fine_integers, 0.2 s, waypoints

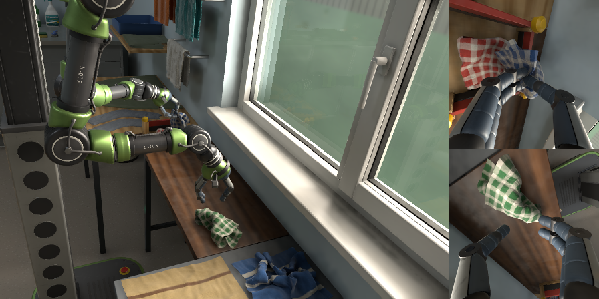R 387 -232 122, 3 8 -100, -94 34 0, 47, tips 0 -33 146, 12 32 147, -12 31 147. L 458 401 138, 57 4 -82, 82 5 57, 0, tips 0 8 142, 12 -2 146, -12 -2 145. Base. Camera -38 -1076 822, 41 77 -48, 90 -42 10
38750,-23195,12205,-17592,25157,721,4703,0,-3267,14562,1152,3155,14654,-1151,3137,14670,45783,40067,13805,18210,19388,6167,0,0,791,14245,1152,-208,14574,-1151,-188,14546,0,0,0

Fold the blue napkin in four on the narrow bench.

38779,-23175,12110,-17631,25083,777,4701,0,-3284,14555,1152,3175,14684,-1151,3147,14663,42640,40418,9805,18131,19363,6124,0,0,-1671,12720,1151,2079,13216,-1151,1850,13325,11,-13,0
